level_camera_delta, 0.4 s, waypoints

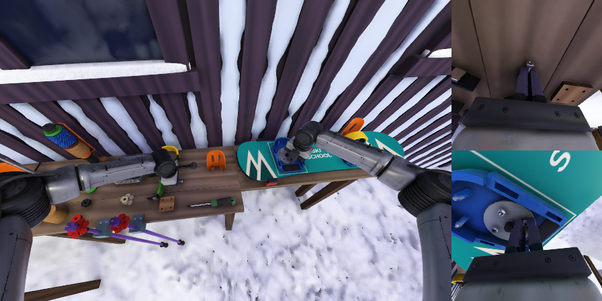R 307 595 373, 1 100 1, 72 0 -69, 9. L -228 647 282, 0 100 0, 11 0 -99, 3. Base. Head -6 55. Camera 659, 0 82 57, 100 0 0

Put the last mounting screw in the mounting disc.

R500495500500500500515 L500501500500500500497 B500500500
